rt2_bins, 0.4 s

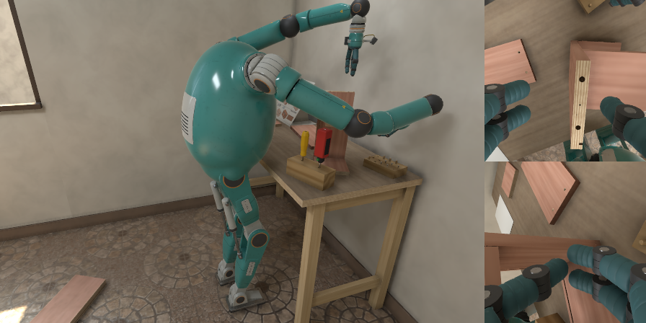R 515 -260 950, -11 81 -58, 43 -48 -76, 0, tips 0 -6 141, 12 10 144, -12 10 144. L 463 -124 1164, 2 0 -100, -54 -84 -1, 57, tips 0 38 145, 12 -37 146, -12 -37 146. Base. Camera -465 -1136 1325, 36 84 -41, 92 -39 1

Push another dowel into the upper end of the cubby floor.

0 133 131 100 57 101 179 227 128 109 137 128 141 134 128 141 134 128 128 128 128 128 128 137 128 128 128 128 128 128 128 128 128 128 128 128
